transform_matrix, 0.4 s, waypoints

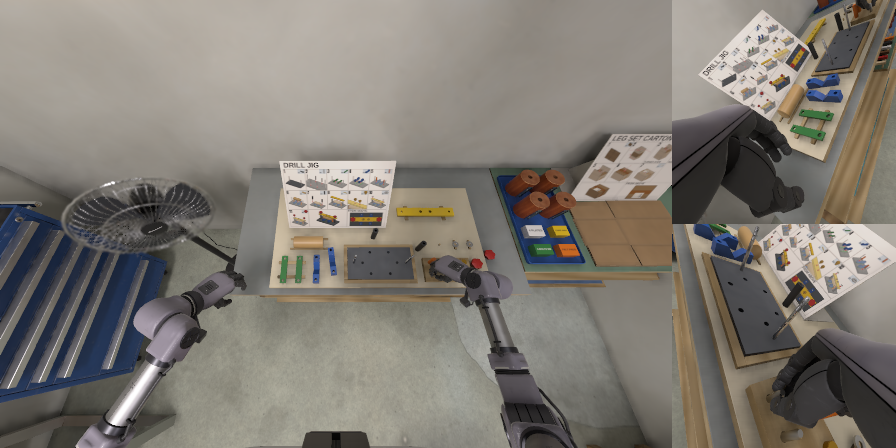R 396 -379 64, 0 0 -100, 77 64 0, 3, tips 15 36 124, 21 56 126, 5 52 125, -11 40 66, -27 38 59. L 310 320 187, 0 0 -100, -82 57 0, 39, tips 15 -20 125, 23 -74 125, 5 -75 125, -13 -75 122, -34 -75 110. Base. Head 0 66. Camera 220 0 928, 41 0 -91, 0 -100 0
right matrix: -0.640 0.768 0.000 0.396 0.768 0.640 0.002 -0.379 0.001 0.001 -1.000 0.064; gripper: 0.003; thumb: 0.015 0.036 0.124; index: 0.021 0.056 0.126; middle: 0.005 0.052 0.125; ring: -0.011 0.040 0.066; little: -0.027 0.038 0.059
left matrix: -0.573 -0.819 0.002 0.310 -0.819 0.573 -0.001 0.320 0.000 -0.002 -1.000 0.187; gripper: 0.039; thumb: 0.015 -0.020 0.125; index: 0.023 -0.074 0.125; middle: 0.005 -0.075 0.125; ring: -0.013 -0.075 0.122; little: -0.034 -0.075 0.110
base: 0.000 0.000 0.000
head: 0.000 1.149

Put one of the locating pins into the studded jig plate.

right matrix: -0.640 0.768 0.000 0.397 0.768 0.640 0.002 -0.379 0.001 0.001 -1.000 0.079; gripper: 0.000; thumb: 0.016 0.049 0.120; index: 0.020 0.044 0.122; middle: 0.005 0.049 0.123; ring: -0.011 0.040 0.062; little: -0.027 0.038 0.056
left gripper: 0.040; thumb: 0.015 -0.019 0.124; ring: -0.013 -0.074 0.122
